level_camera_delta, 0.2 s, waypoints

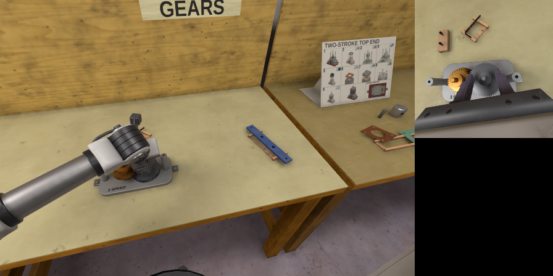R -208 465 410, -20 81 55, 94 -1 35, 46. Base. Camera 555, 0 68 73, 100 0 0

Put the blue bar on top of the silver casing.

R516476505500499500509 B500500500
